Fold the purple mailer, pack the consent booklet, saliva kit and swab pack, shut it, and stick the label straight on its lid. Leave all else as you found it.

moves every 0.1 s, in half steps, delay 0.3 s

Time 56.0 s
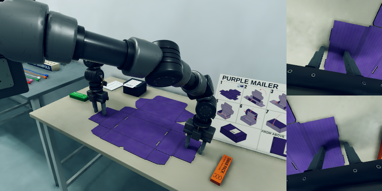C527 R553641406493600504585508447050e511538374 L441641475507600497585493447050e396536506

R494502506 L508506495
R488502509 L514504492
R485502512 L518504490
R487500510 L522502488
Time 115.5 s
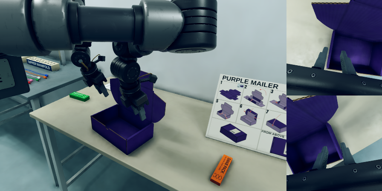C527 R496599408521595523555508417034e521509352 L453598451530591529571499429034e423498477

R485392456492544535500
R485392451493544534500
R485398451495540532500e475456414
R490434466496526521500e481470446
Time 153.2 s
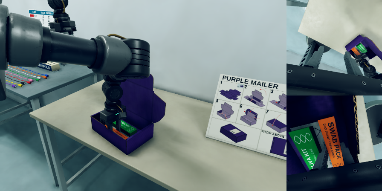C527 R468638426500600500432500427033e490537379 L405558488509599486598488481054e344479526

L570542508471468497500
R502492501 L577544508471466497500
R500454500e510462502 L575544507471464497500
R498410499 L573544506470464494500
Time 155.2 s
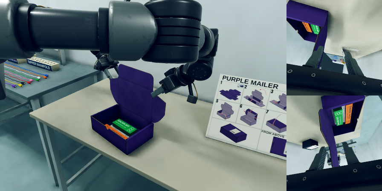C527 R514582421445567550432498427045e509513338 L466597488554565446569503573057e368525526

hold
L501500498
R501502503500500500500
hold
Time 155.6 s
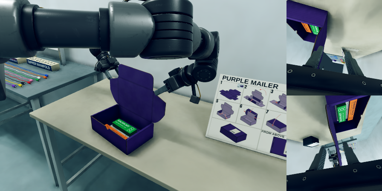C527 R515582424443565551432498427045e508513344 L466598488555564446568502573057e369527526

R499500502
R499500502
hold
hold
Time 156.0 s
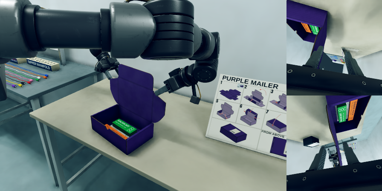C527 R516582424443565551432497427045e508513344 L466598488555564446568503573057e369527526

hold
hold
R475526518502500501488 L501500498
R452550538503500499476 L502502496
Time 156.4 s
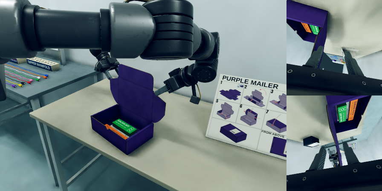C527 R516582424443565551432498427045e508514344 L466598488555564446568502573057e369527526

R443562548 L502504496
R454552544500500500484 L501504498
R466538529 L501502498
R480520518 L502502496
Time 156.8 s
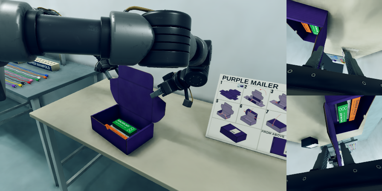C527 R509589429443564552432498427025e507518345 L466598487555564447568502573057e369527526

R493506506 L502502496
R497502501500500500484 L502502494
L502502496
L500502496500500500503
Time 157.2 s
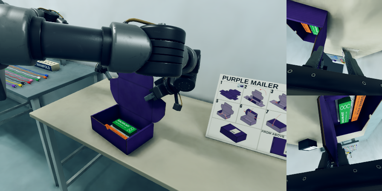C527 R504595435443564551432498427016e506524349 L467599487555564446568502573057e370528526

R500500500 L488502488e490498502
L477500477500500500505e482494506
L474500468
L479498461
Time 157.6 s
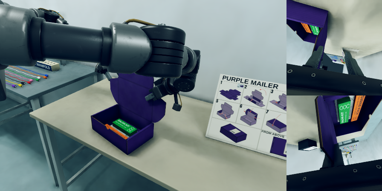C527 R504595435443564551432498427003e506524349 L467599486555564446568502573059e370528525

L486498455500500500500
L496498453
R501500503501504498500 L506498453
L516498457
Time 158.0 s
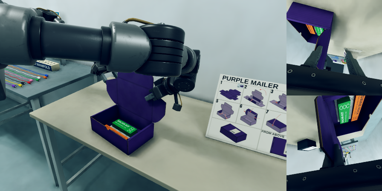C527 R503595434442564550433498426003e506524350 L462599480555565447568502573062e367528526

L519498460
L521498461499500497494
L519498465
L519498469500498500477
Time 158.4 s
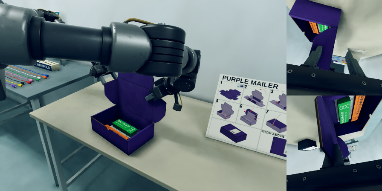C527 R504595434443564551432498426003e506524349 L463599471555565447568502573062e369529526

L519500471e528500490
L519500475500500500484
L521500485
L520500493498500499489
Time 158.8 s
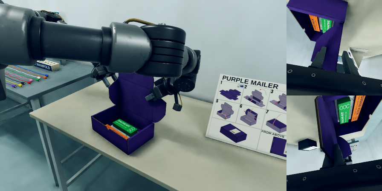C527 R504595434443564551432498427003e506524349 L467599464555565447568502573038e373531524

L520500498
L518500499500500500491
L516500502
L513500501500500500497
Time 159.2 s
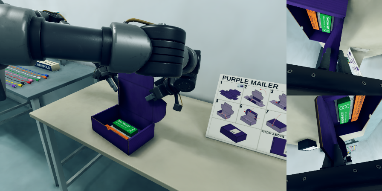C527 R504595434443564551432498426003e506524349 L470599462555564447568502573018e378531522

hold
hold
hold
hold
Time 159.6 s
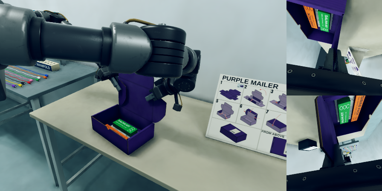C527 R504595434443564551432498427003e506524349 L473599463555565447568502573007e380531521

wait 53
R497500503500500500527
hold
hold
L502500501
hold
hold
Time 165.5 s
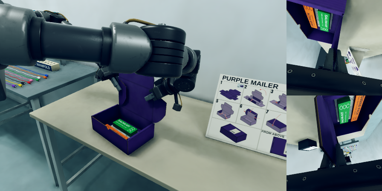C527 R504595435443564551432498427017e506524349 L473599462555565447568502573007e380531521

R503498499500500500506
R504496495
R513486490
R527476481500498500500
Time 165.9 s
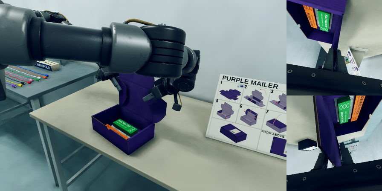C527 R503596435443564551432498427035e506524349 L473599463555565447568502573007e380531521

R542486461501498498500
R552518437503498497500
R551534428
R547522439499500502500
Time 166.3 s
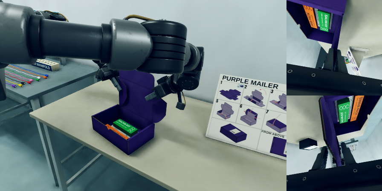C527 R507592432443564551432498426036e506522349 L473599463555564447568502573007e380531521

R525504456
R493500460
R464500466
R451498473
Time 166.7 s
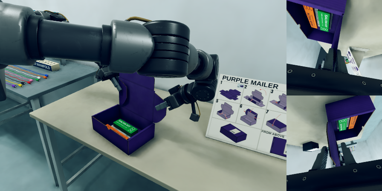C527 R517597419443564551433499426036e507522345 L474599462555565447568502573007e380531521

R448498489500500500496
R450498505
R457500521499498502485 L501498503500500500495
R467500532 L501498503500498500495
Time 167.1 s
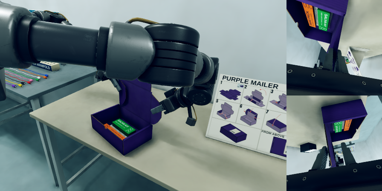C527 R510597413443564551432499426036e508522334 L473599462555565447568502573009e380531521

R480500537500498500479 L499500497505498493494
R493500538500500500500 L493502486516498483500
R492504525502500496500 L487506479523496475500
R478510506505498493500 L485508472528496475500
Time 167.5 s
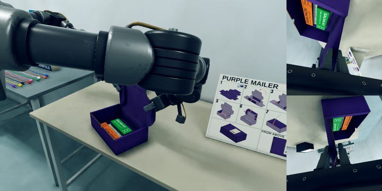C527 R503596417443564551433498426015e508524331 L473599463554565446569502572011e380531521

R469516491508498490500 L488512467530496475500e493522497
R467524484509498489500 L490516466530498474500e496528494
R467530484506498490500 L494518467530498474500
R470538483506498492500e495516465 L498522469530498474500
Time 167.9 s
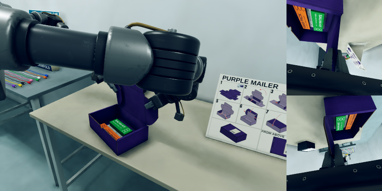C527 R503597419447566553432504426004e508525332 L469599460564563456568481571011e375533523

R474544485504500491500 L501524470530496474500
R476550484504500491500 L503524471530496474500
R478554485504500491500 L505522472529498473500
R477556482502500490500 L505520472527498472500
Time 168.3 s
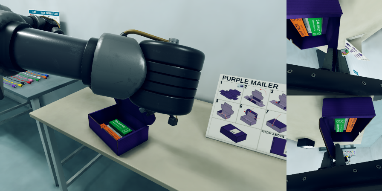C527 R498598415454566559433518428009e507527321 L464601456575558468562455564009e371538522

R477558482499500491500 L503518471524500469500
R478558485498500490500 L501518472523500471500
R479562487498500490500 L504514476516500476500e491566464
R481564488496502490500 L508506482508500486500
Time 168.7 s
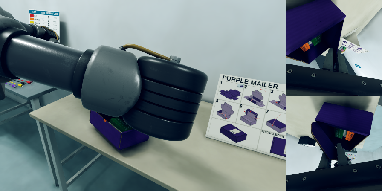C527 R495604412461565565435531431016e506531312 L461606453584550481552433553008e368550519

R496544479492504494533 L512498488499502493500
R519506460
R530462458477504503500
R528424475471506503500e517420501
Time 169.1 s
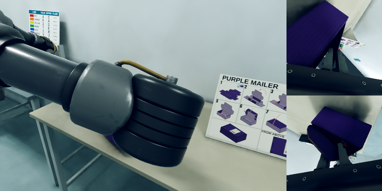C527 R493610409468563571439544434021e503535306 L460609450590542487543421543010e365563513

R508398501472506504500
R494392515473506502500
R478406532474506500500
R456436549475504498500 L498500499
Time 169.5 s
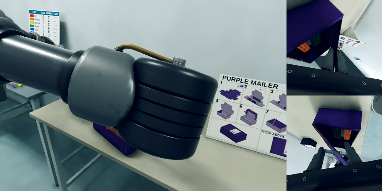C527 R497600404469570564437535431052e504528302 L462609449590541485543421544007e365563513

R436468565477502497500
R424492573482502497500
R420504573484504496500e506484615 Le498500499
R417508574485504494500
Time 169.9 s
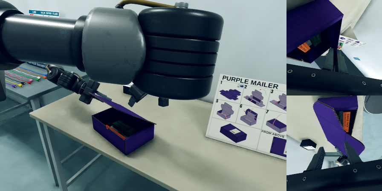C527 R491583411471580552435524428052e508515311 L461609449590541486543421544006e365563513

R417508574485502494500
R419510575484502496500
R437506558489502495500
R465502531
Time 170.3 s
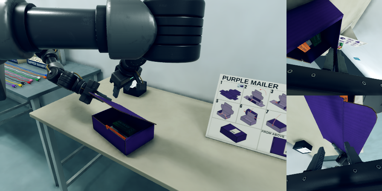C527 R474584426475587544434518427052e509511335 L461609449590541485543421544006e365563513

hold
hold
hold
hold
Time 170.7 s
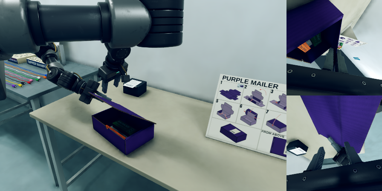C527 R464585436478590538433514427052e505510355 L461609450590541485543421545006e365563512

hold
R539496490503502508460
R580494475507502514460e521504424
R605492466510504517460 L506496502493500506500
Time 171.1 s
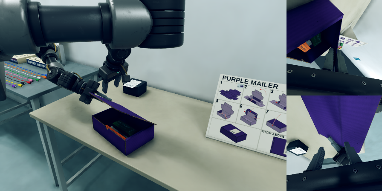C527 R464585436478590538433515427052e505510355 L461609449590541485543421544006e365563513

R603492467510504517460 L511490505486500512500
R601494470510504517500 L513484510479500519500
R599498474511502515500 L514484514475500524500
R598508478511502515500 L516482519471500527500
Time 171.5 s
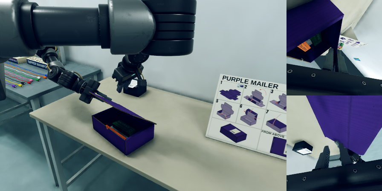C527 R479584431470585543431512429018e508511343 L462608450589543484545424546007e365562513

R599522480512502518500 L518482520471500529500
R597538484512500518500 L521484522472498532500
R593548491512498518500 L521486522472498532500e534432512
R589552494513498516500 L521488524472500532500
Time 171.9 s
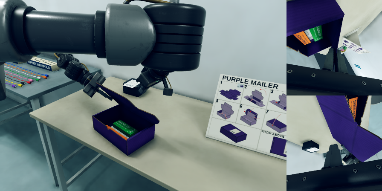C527 R500584426461578550428509431000e509514332 L465604452581554476557441558006e370549519

R582550495513500516500 L521490524470500531500
R554532496 L521492524473500530500
L519494521474500526500
R502502501500500500500 L515494517477500523500
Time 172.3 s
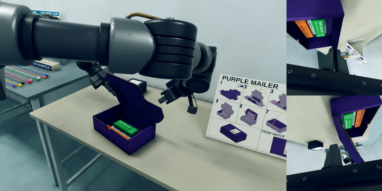C527 R519594423451567556428506430000e508521339 L469601456568564464567467567006e377535521

L512496512483498519500
R500500500 L508498508491498511500
hold
hold
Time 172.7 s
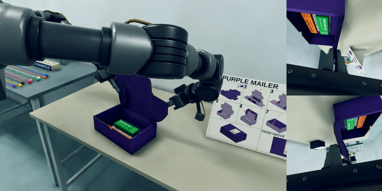C527 R523596423449564557428505430000e506524346 L472600460556568452570492571006e381531521

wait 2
L503500499
R499498497 L503500497
hold
L502502496
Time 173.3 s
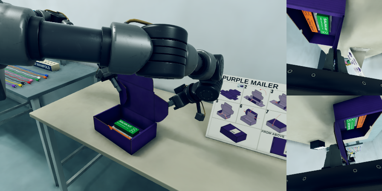C527 R523596423449564557428505430000e506524346 L473600461554568451570496571006e382530520

hold
hold
hold
R496502488504492495500
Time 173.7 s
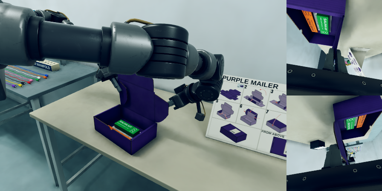C527 R523596422449564557428505431000e507524346 L474600461554568451570496571006e383530520

R491504475508486492500
R483504469507488494500
R475504472
R465504479
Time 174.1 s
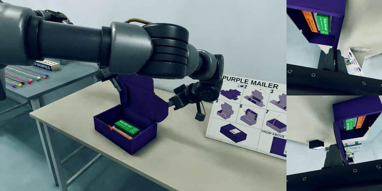C527 R522596421448564557431508428000e507524345 L474600461554568451570496571006e383530520

R460504486
R457504493
R454504501
R453504509e499504476
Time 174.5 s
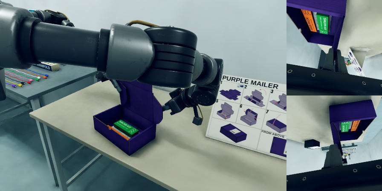C527 R517597416448564556434511426000e508524336 L473600460554568451570495571007e383530520

R456502517
R470500516
R484500513
hold
